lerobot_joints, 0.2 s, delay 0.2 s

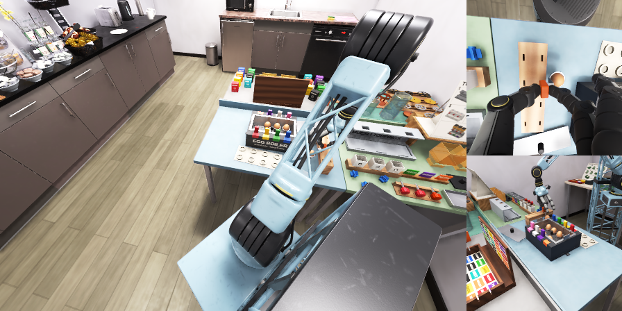R joints 83 37 1 96 1 57 -119, 159 -648 899, 0 17 -99, 81 58 10, 10, tips 0 -18 175, 30 98 175, 0 15 178, -30 96 176. Torso joints 437. Camera -2 153 1584, 48 -41 -77, -65 -76 0
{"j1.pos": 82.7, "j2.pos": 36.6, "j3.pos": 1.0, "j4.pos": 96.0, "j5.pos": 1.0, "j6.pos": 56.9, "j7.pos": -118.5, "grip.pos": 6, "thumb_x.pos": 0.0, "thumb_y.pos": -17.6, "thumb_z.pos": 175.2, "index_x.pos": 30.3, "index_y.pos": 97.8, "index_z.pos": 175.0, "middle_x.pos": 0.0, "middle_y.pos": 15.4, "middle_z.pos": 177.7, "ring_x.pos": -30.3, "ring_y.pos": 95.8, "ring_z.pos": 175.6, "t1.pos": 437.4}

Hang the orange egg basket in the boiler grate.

{"j1.pos": 82.7, "j2.pos": 35.1, "j3.pos": 1.1, "j4.pos": 95.4, "j5.pos": 1.0, "j6.pos": 59.0, "j7.pos": -118.5, "grip.pos": 0, "thumb_x.pos": 0.0, "thumb_y.pos": -4.4, "thumb_z.pos": 169.7, "index_x.pos": 30.3, "index_y.pos": 94.8, "index_z.pos": 176.0, "middle_x.pos": 0.0, "middle_y.pos": -5.9, "middle_z.pos": 168.1, "ring_x.pos": -30.3, "ring_y.pos": 95.1, "ring_z.pos": 176.6, "t1.pos": 437.4}
